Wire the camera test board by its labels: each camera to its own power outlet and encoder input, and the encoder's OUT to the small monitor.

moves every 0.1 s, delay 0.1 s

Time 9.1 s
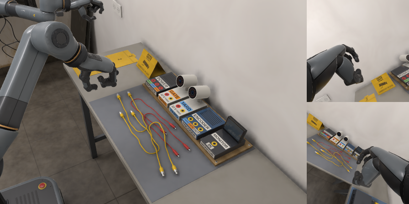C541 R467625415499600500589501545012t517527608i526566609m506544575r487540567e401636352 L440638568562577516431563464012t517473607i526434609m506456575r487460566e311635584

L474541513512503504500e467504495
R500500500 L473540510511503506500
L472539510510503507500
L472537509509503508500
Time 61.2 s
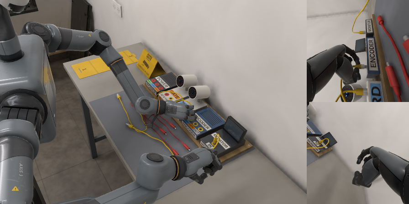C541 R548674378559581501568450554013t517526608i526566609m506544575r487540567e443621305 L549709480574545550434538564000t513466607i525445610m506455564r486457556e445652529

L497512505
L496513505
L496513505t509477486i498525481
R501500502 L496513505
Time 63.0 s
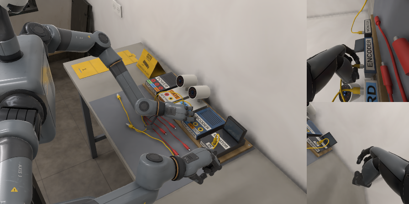C541 R548674378559581501568450554013t517526608i526566609m506544575r487540567e443621305 L548711480575545550434539564000t510463606i525444611m506455564r486457556e444654529

L496515506
hold
hold
hold
L497507504e500497501
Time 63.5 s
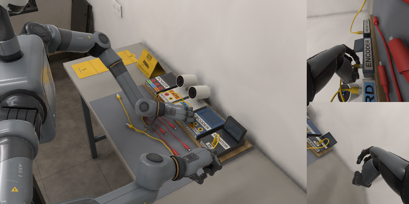C541 R548674378559581501568450554013t517526608i526566609m506544575r487540567e443621305 L548712480574545549434539564000t510462607i525444611m506455563r486457556e444654529

L498503503
L499501502
L499499501
Lt509485491i499519485m500500502r500501502
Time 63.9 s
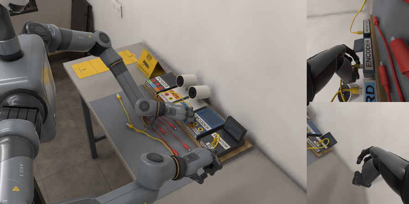C541 R549674378559581501568450554013t517526608i526566609m506544575r487540567e443621305 L548712480574546550433538564000t511463607i525444611m506455563r486457556e444653529

Lt507499499i500503494m500500506r500501505
Lt505508501i501491498m500502509r500503507
R499500500 Lt505510501i501489498m500501508r500502507
Lt504511501i501490499m500500506r500500506
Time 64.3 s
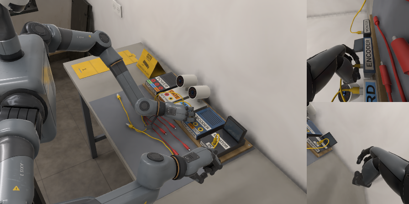C541 R549674378559581501568450554013t517526608i526566609m506544575r487540567e443621305 L548712480574546550433538564000t515465607i525442609m506456569r487459561e444653529

Lt502505500i501495500r500500504
R500500499 L501500499t500501500i500499501
Li500501501
hold
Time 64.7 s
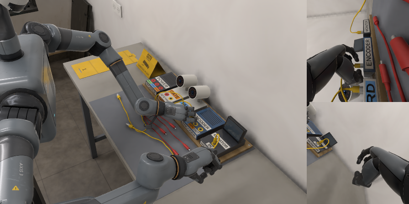C541 R548674378559581501568450554013t517526608i526566609m506544575r487540567e443621305 L548712480574546550433537564013t518474608i526433609m506456575r487460567e444653529

R500500501 L499500501
hold
hold
hold
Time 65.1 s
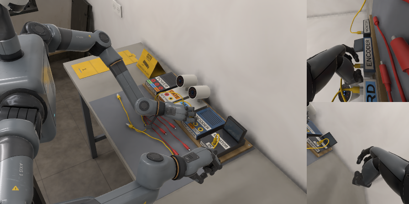C541 R548674378559581501568450554013t517526608i526566609m506544575r487540567e443621305 L548711480574546550433537564012t517474608i526434609m506456575r487460567e444653529

R496502506501500502500 L500497500
R490505513501499504500 L499493499
R483509525502498507500 L497488498
R477513535503497510500 L494486496
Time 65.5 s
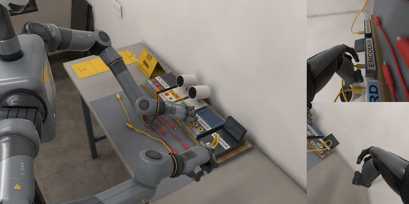C541 R546676382555583502569452554013t517526608i526566609m506544575r487540567e444620305 L547710480574546550433537564012t517474608i526434609m506456575r487460567e444652530

R471517544503496513500 L488485492
R466520550504496516500 L482484489e498493506
R464520553504495517500 L474486487499500500500e496494507
R463520554504495517500 L469488490498499501500
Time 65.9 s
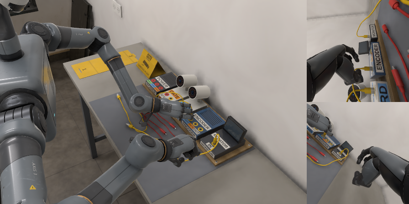C541 R532684401536593510575465556013t517526608i526566609m506544575r487540567e450624307 L541703476574546550433538564012t517474608i526434609m506456575r487460567e443650532

R463521554504495516500 L466487502495497502500
R464521554504495516500 L467484518491495502500
R464521554504495516500 L470481536487493503500e466481531
R464521555504496517500 L473478551485492504500e458471534
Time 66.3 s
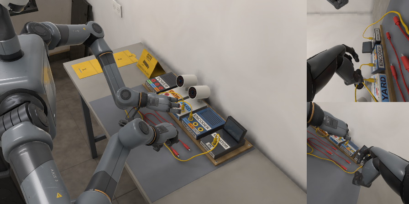C541 R515693424512598516577481561013t517526608i526566609m506544575r487540567e461641314 L527697478570553548429542557012t517474608i526434609m506456575r487460567e436647539

R464521554505496517500 L475476559483491505500e450462534
R464521554505495516500 L475475561482491505500e445458528
R465521552504495516500 L475475561482491505500e443456520
R466521550504496515500 L475476560483491504500e442453512
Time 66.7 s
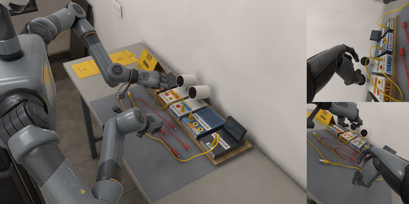C541 R498703448486597522576496565013t517526608i526566609m506544575r487540567e470658328 L515687503561569541421549536012t517474608i526434609m506456575r487460567e415632552

R470522545503497512500 L478478554485492504500
R474522539503498509500e504522532 L482481546487493504500
R480520529502499506500e500517524 L487487534491495503500
R486518519501499503500 L491492521494497502500
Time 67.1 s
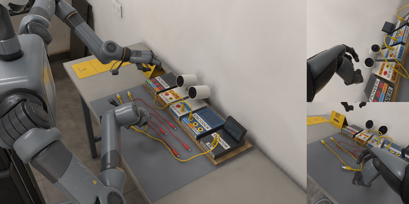C541 R484712466469592524573506569013t517526608i526566609m506544575r487540567e474669345 L505679524553579531415550516012t517474608i526434609m506456575r487460567e393614554

R492513511 L496496510497498501500
R496507506
R498503503
R500502501
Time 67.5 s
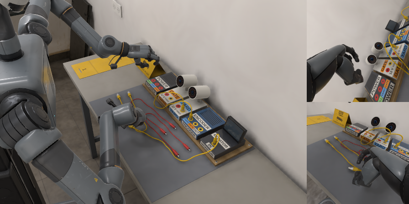C541 R481716470468591524572507569013t517526608i526566609m506544575r487540567e472674350 L503677527551581528414550512012t517474608i526434609m506456575r487460567e388609553

R500501500
hold
hold
R501504501
R503508503
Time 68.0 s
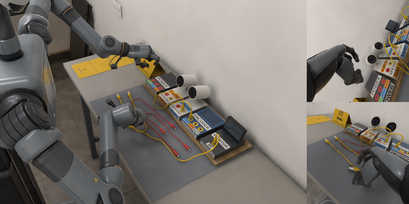C541 R480717471468591524572507569013t517526608i526566609m506544575r487540567e472674351 L503677527551581529414550512012t517474608i526434609m506456575r487460567e388609553

R504514504500499500500
R505517505
R504518504500499500500
R502516503500499500500
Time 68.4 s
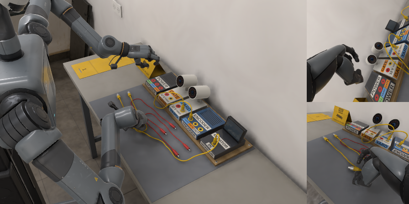C541 R482721472467591524571507570013t517526608i526566609m506544575r487540567e472675353 L504677527551581529414550512012t517474608i526434609m506456575r487460567e388609553

R500512501
R500507500
hold
hold
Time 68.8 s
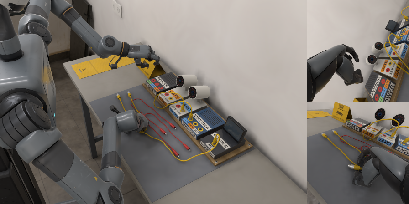C541 R482727473467591524571507570013t517526608i526566609m506544575r487540567e471677354 L503677527551581529414550512012t517474608i526434609m506456575r487460567e388609553

Rt500503500i500498500
Rt500505500i500495500
hold
R500502500i500495500
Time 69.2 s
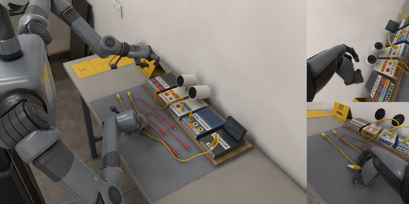C541 R482727473467591524571507570010t518528607i526564609m506544575r487540567e471677354 L503677527551581529414550512012t517474608i526434609m506456575r487460567e388609553

Ri499495500
hold
Rt500497500i500497500
Rt500502499i500496498m500500499r500500499
